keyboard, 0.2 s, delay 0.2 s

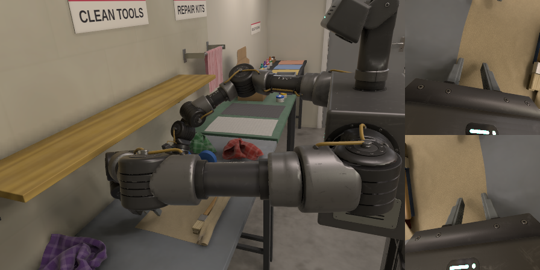R -147 602 977, -19 85 -49, -93 1 37, 38. L -213 602 826, 20 85 49, 93 0 -37, 38. Base. Camera 637, -3 38 92, 100 8 0

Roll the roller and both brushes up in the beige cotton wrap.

R> a3 f3 k1 j1 L> a2 f3 w2 i1
